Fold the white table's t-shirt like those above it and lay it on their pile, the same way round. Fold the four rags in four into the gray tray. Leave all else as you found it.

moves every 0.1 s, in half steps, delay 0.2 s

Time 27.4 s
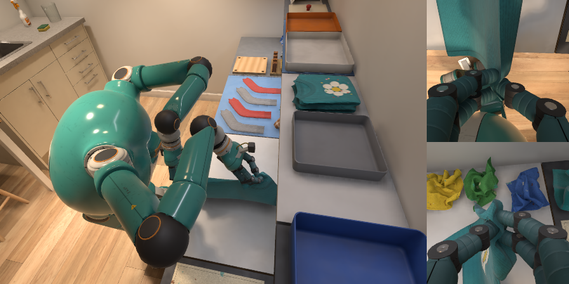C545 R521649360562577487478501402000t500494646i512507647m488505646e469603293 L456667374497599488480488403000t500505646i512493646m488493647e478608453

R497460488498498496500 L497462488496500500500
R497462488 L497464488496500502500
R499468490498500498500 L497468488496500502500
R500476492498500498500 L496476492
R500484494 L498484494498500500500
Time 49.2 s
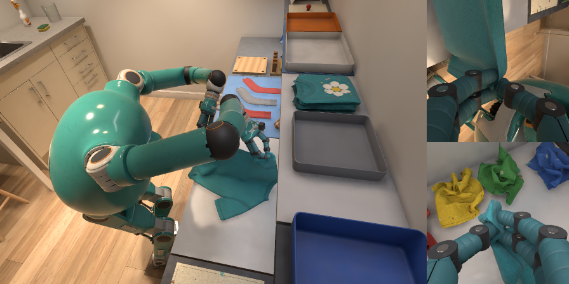C545 R536671400555573460440501420000t500494646i512507647m488505646e497603353 L474668427468569436469428438000t500504645i512493647m488493647e455654523

R514524533502494500500 L510530531506500496500
R514524535502494500500 L510530533506500498500
R512524535502494500500 L510530531506500498500
R512522535504494500500 L510530531508500496500
R514522535504492500500 L510530531508500494500
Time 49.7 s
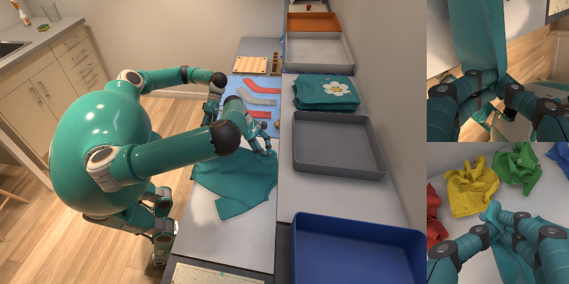C545 R540678409556574464444502417000t500494646i512507647m488505646e498608361 L477677436470573439468432434000t500504645i512493647m488493647e450655528

R514522533504492502500 L510528531508500494500
R512522533504492502500 L510530533510500497500
R514520535506492502500 L510530533510500497500
R514520535506492502500 L510530531508502496500
R514520535504492502500 L512530531508502494500
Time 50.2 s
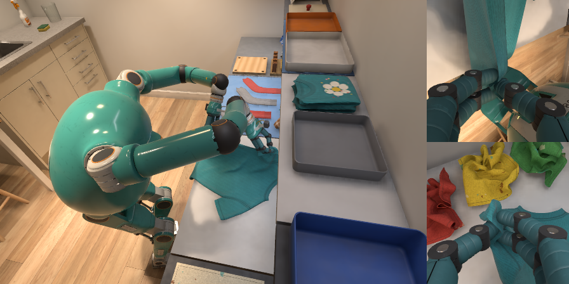C545 R544685420557577471451504413000t500494646i512507647m488505646e498614368 L480686445473579445465439429000t500504645i512493647m488493647e446655531

R514520535504492502500 L510528533508500494500
R514518535506492502500 L510528533510500495500
R514516535506492500500 L510528531510502497500
R514518537504492500500 L510528531508502496500
R514516537504494502500 L510528533508500494500
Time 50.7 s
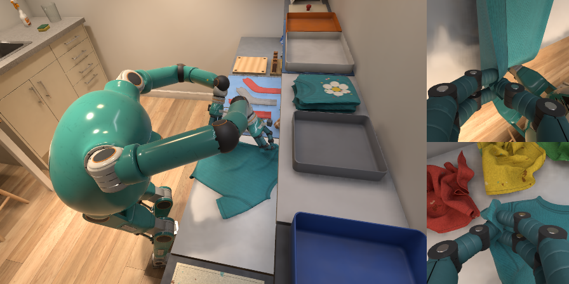C545 R547690429557579478456507410000t500494646i512507647m488505646e497618372 L483693453476584451463446425000t500504645i512493647m488493647e444655533

R512514539506494504500 L510528533510500495500
R514514539508494504500 L510526533512500495500
R514514539508494502500 L508526533512500493500
R514514539508494502500 L508526533512500493500
R512512541506494504500 L508526533512500495500
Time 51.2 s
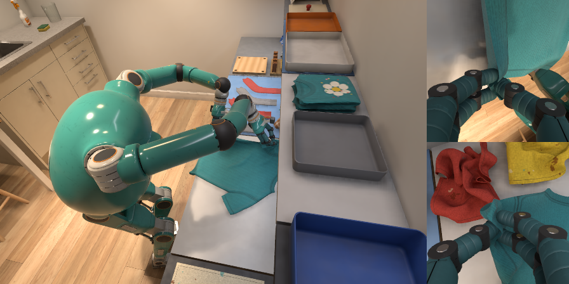C545 R551694440556582486462511408000t500494646i512507647m488505646e495625381 L486701463480590461460456420000t500504645i512493647m488493647e441654535

R512508535506496502500 L508522529510500495500
R508506527504496500500 L505516520508500496500
R505504514 L503508510
R502502504502498500500 L502502504502500498500
L500500500
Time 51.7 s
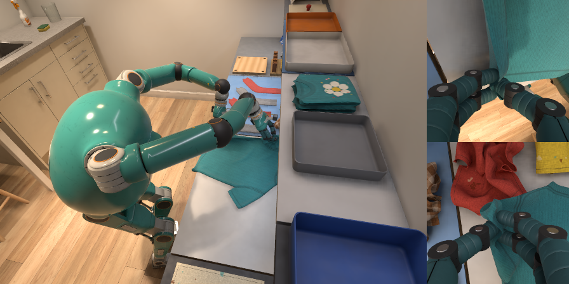C545 R554697449554584492465514407000t500494646i512507647m488505646e493629387 L488707470484594469458465416000t500504645i512493647m488493647e440654536

hold
hold
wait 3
R498498496498504502500 L500500500502500500500
R495494490498508504500 L502500500504500498500
R493492486498512506500 L502500500506502496500
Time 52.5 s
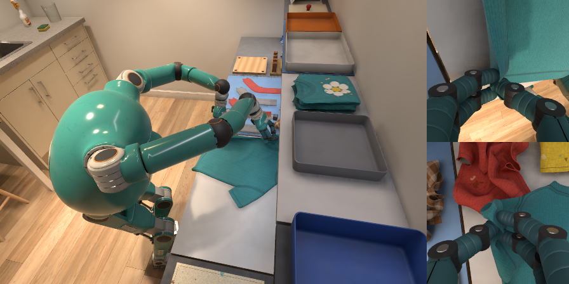C545 R554697450554584493466515407000t500494646i512507647m488505646e493629387 L488707471485594469458466416000t500504645i512493647m488493647e439654536

R493492482496514508500 L500500500508502496500
R491494479496514508500 L500502500508502496500
R489496479496514508500 L502502500508500494500
R491498479496514508500 L500502500508500494500
R491498479498514508500 L500502500510502495500
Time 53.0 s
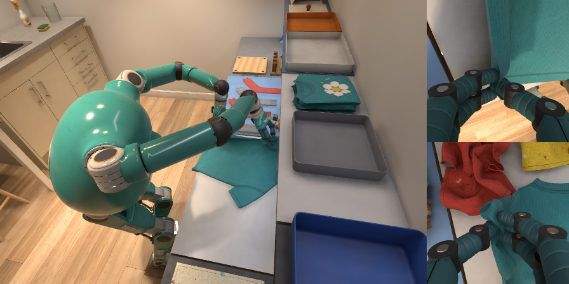C545 R551695445548587484454509412000t500494646i512507647m488505646e493628387 L489708471487596476456473415000t500504645i512493647m488493647e441653535

R489498477500512506500 L500502500508502496500
R489500475504512504500 L500502498508500496500
R490504473506512504500 L498502498508500496500
R488506473508514504500 L498502496506500496500
R487508475508514504500 L498504496506500496500
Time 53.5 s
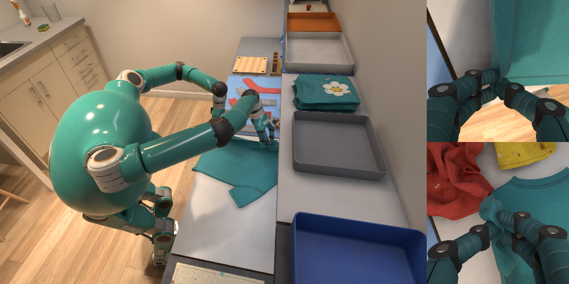C545 R549695439541589479445506417000t500494646i512507647m488504646e494627385 L489708471491598483454481413000t500504645i512493647m488493647e442653534

R487510475508512504500 L496504496506500496500
R489512475508512504500e510494469 L496504496508500496500
R489512475508512502500 L496504494508500496500e508494496
R491510477508512502500 L498504494506500496500
R491512479508512504500 L498504496506500496500
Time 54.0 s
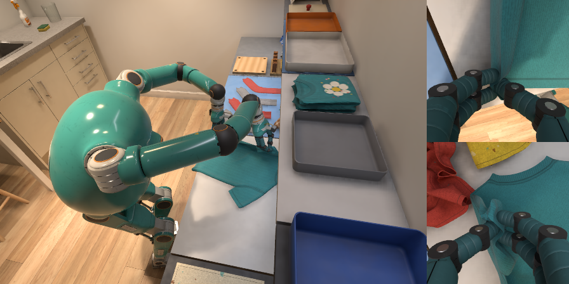C545 R545698432535592481434510426000t500494646i512507647m488504646e497626374 L488709470495599490454489412000t500504645i512493647m488493647e444653533

R491516481508512506500 L496504496
R493518484508512506500 L498504496504500498500
R493522484508512506500 L498504496506500498500
R493524484508512506500 L498504496506500496500
R493524484508510506500 L498504496504500496500
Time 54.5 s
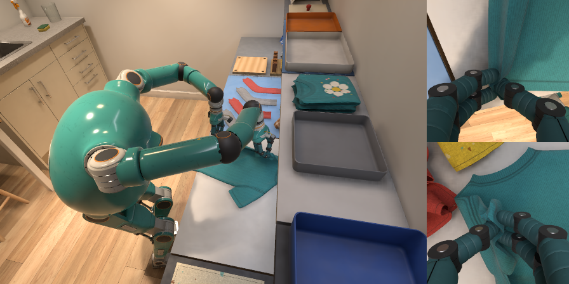C545 R543701427529594484426512433000t500494646i512507647m488504646e499627369 L488710469497600495453494412000t500504645i512493647m488493647e445653532

R493526486508510506500 L496504496504500498500
R495522490506510504500 L496504496504500498500
R496520492504508504500 L498504496
hold
hold
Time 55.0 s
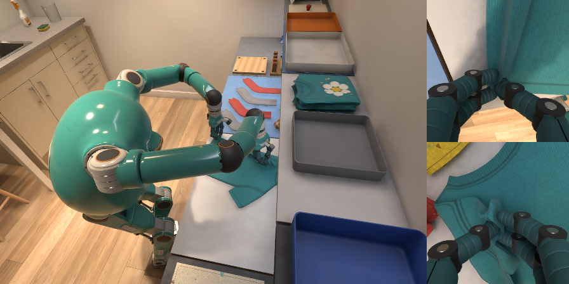C545 R541708423522597488419512443000t500494646i512507647m488504646e500631363 L487711468500600499453500412000t500504645i512493647m488493647e447654531

R500500500
hold
Rt500529481i500476487m500479488 Lt500471481m500523488
R500502500502502500500t500518488i500486492m500489492 Lt500483488i500513492m500513492
R498502498502502502500t500495498i500507499m500509499 L498502500t500506497i500494498m500494498
R498502498502502502500t500478500i500521500m500523501 L498502498t500522500i500481500m500481500
R498504498502502504500t500475501i500523501m500525502 Lt500525501i500478501m500479501
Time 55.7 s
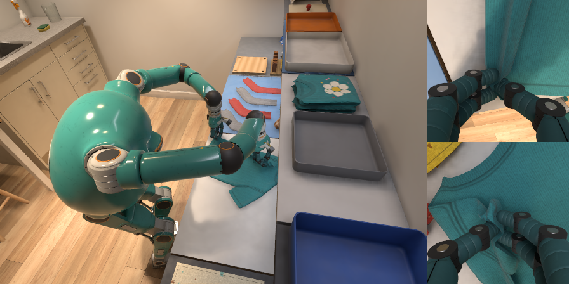C545 R540709423521597489418511444000t500494645i512507647m488504646e500632363 L487711468500600499453500412000t500505645i512493646m488493646e447654531

R496504498502502504500m500519501 L500500498t500520502
R496504498502502502500t500492500i500508500m500508500 L498502498t500508500i500492500m500493500
R498502498502502502500i500502500 L498502498t500502500i500498500m500498500
R498502498502502504500 L498502498
R498502498504504504500 L500502496
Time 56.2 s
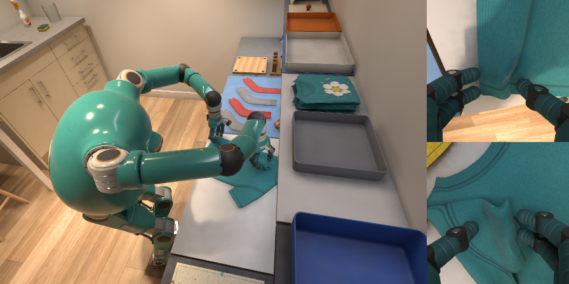C545 R540710422518598490417510445042t500469645i512529647m488529647e500632362 L487712467500600500453500412040t500529645i512472646m488472646e447654530

R496504498
R496504498502502502500 L498500498
R496504498502502504500 L498500498
R498502498502502504500 L498502498
R498502498502502502500
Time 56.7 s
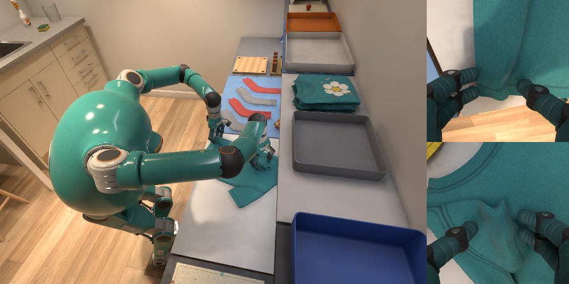C545 R539711422515599492415509448043t500469645i512529647m488530647e500633360 L486712466500600500453500412040t500529645i512472646m488472646e447655530

R498504498502502502500 L498502498
R498504500502502502500
hold
hold
hold
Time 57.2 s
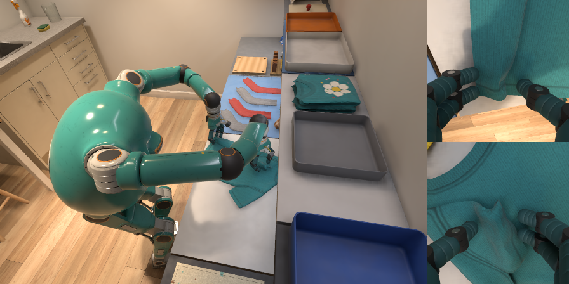C545 R538712421512599493414508449043t500469645i512529647m488530647e500634359 L486713466500600500453500412040t500529645i512472646m488472646e447655530

R498490500t500505500i500495500m500495500 L500492498t500495500i500504500m500504500
R498480498 L502482496
R496470498498500496500t500505500i500495500m500495500 L502472494t500495500i500504500m500504500
R494466494t500503499i500497499m500497499 L498468492i500501500
R491466489498500498500t500511497i500491498m500491498 L497470488t500489497i500509498m500509498
R487472483t500504499i500497499m500497499 L495474480t500497500i500502500m500502500
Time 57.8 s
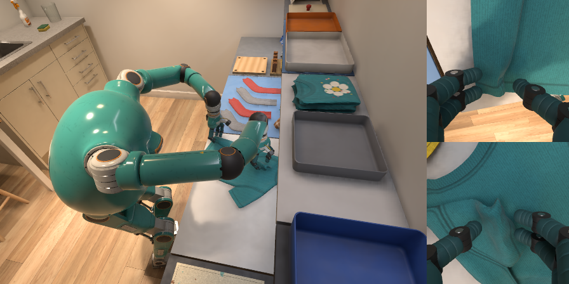C545 R537707421514599493414509449033t500475645i512524647m488525647e500630358 L486708465500600499453500412031t500524645i512476646m488476646e449653529

R484478473t500509498i500493499m500493499 L492480471t500489497i500509498m500508498
R480482463t500495502i500504501m500503501 L488482463t500505501i500498501m500498501
R475484454 L482484457
R473486450 L481486453t500507502
R473488448 L481488451e534494468
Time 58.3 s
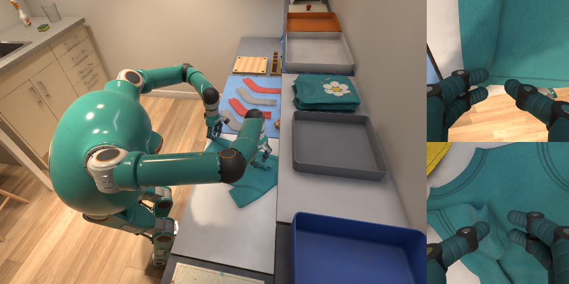C545 R534701415515599492414509450019t500482644i512518645m488519645e500627350 L485703459500600499453500412017t500516643i512482645m488482645e453652526

R473492446500500502500 L481492449e536484468
R475496450502500502500 L483496453e530492466
R475498452502500504500 L483498453e526502463
R477504455502500506500 L483502455e524508461
R477506455502500506500 L483504455e526498463
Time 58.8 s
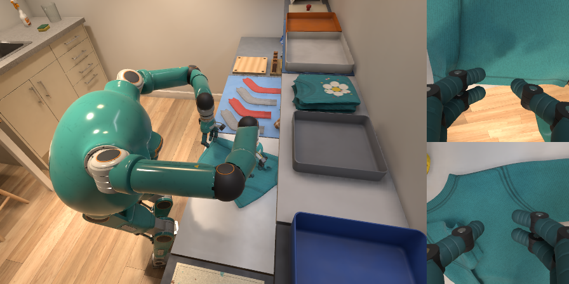C545 R527698401514599493414509450029t500476645i512523646m488523646e498623335 L480700446500600500453500412027t500523645i512479646m488479646e461651518

R478510457504500506500 L485506455e528488464
R478512457504500508500 L483510455e524494461
R476516457504500508500 L483514455
R478518457504500506500 L485514455500500500500
R480520461502500506500 L484516457
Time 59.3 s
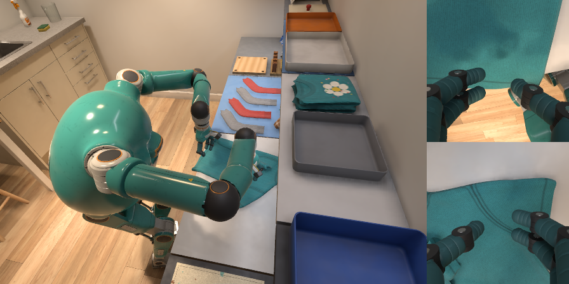C545 R520700389508600496414505450029t500476645i512523646m488523646e494623322 L475701434500600500453500412027t500523645i512478646m488479646e468651508

R484518465502500506500 L484516461
R487516475 L490514471
R491512483502500502500 L493510482
R494506492 L496506492
hold
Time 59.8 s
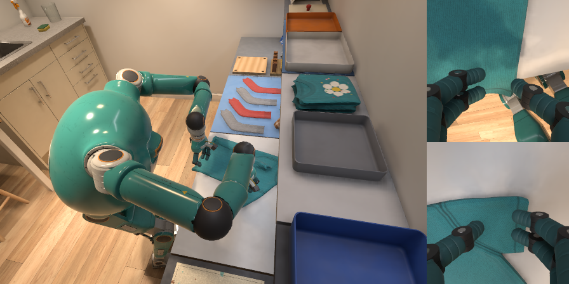C545 R515705380503600498413502450029t500476645i512523646m488523646e490624313 L471705423500600500453500412027t500523645i512478646m488479646e472655497

R500500500 L500500500
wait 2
R500502500 L500502500
R498506502 L500504500
R496510504500500502500 L500508500
R494512504 L502512502
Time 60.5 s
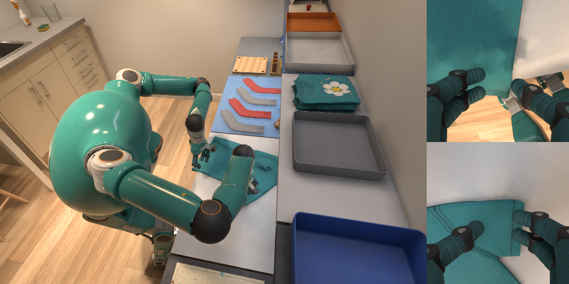C545 R514706379503600499413502450029t500476645i512523646m488523646e489625311 L470706422500600500453500412027t500523645i512478646m488479646e472655496

R494514504502500502500 L502516502
R496514504502500504500 L500516502
R496516502 L500516500
R498518500502500502500 L500516500
R498518500 L500518500
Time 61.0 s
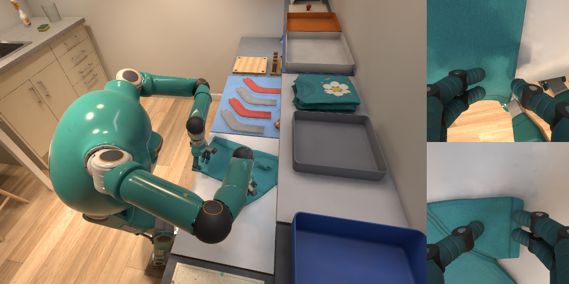C545 R513710380500600499413500450029t500476645i512523646m488523646e489627312 L471710422500600500453500412027t500523645i512478646m488479646e471657497

R498516500 L500518500
R500516502 L500516500
R500516500 L500514500
R500512500 L500510500
R500508500 L500506500
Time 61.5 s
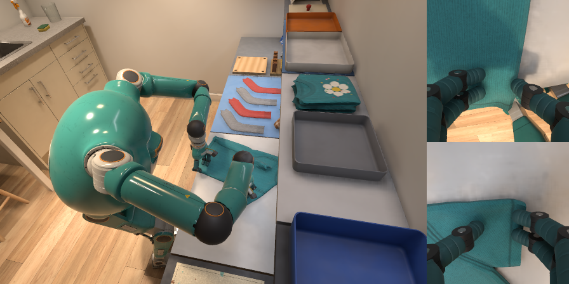C545 R513715380500600500413500450029t500476645i512523646m488523646e490630313 L471715422500600500453500412027t500523645i512478646m488479646e470660497

hold
Lm500499501
Ri500500501m500501501
Li500499501
Rt500499500 Lm500498501
Rt500505500i500495500m500496500 Lt500495500i500504500m500504500
Rm500495500 Li500505500
Ri500495500 Lt500495500m500504500
Rt500505500i500496500m500496500 Lt500495500i500504500m500504500
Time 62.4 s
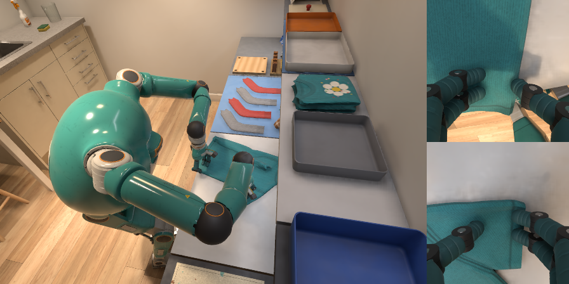C545 R512715380500600500413500450028t500477645i512522646m488522646e490630313 L471715422500600500453500412026t500522645i512479646m488479646e470660497

Ri500496500m500496500 L500504500t500495500i500504500m500504500
Rt500504500i500496500m500496500 Lt500495500i500504501m500504501
Rt500504500i500496500m500496500 Lt500495500i500504501m500503501
Rt500504501i500496501m500496501 Lt500495500i500504501m500503501
Rt500504501 Lt500495500i500505500m500504500
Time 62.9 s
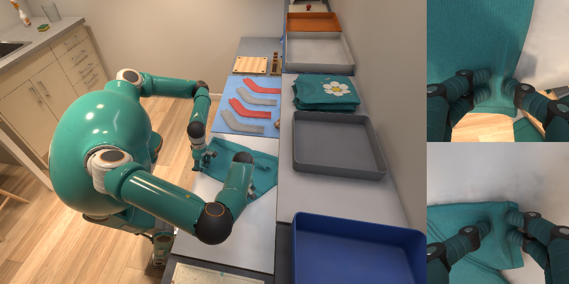C545 R513715380500600500413500450014t500484645i512515646m488515646e490630313 L471715422500600500453500412011t500514645i512486646m488486646e470660497

Rt500505500i500496500m500496500 Lt500495500i500505500m500505500
Rt500506500i500495500m500495500 Lt500495500i500505500m500505500
Rt500506500i500495500m500495500 Lt500495500i500505500m500504500
Rt500505500i500496500m500496500 Lt500494499i500505500m500505500
Rt500500499i500495500m500495500 L500506500t500498499i500506500m500505500
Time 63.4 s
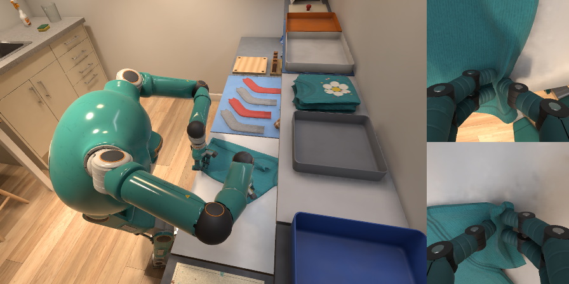C545 R513715380500600501413500450001t500491646i512509647m488509646e490630313 L471715422500600500453500412000t500508646i512492647m488491647e470660497

Ri500494499m500494499 Lt500493497i500505498m500504498
Rt500500499i500494499m500493499 Lt500481490i500514493m500513494
Ri500494499m500494499 Lt500470482i500521488m500520489
Rt500501499i500496499m500499499 Lt500467478i500524486m500524487
Rt500512495i500491496m500491496 Lt500468479
Rt500523488i500483491m500483491 Li500523487
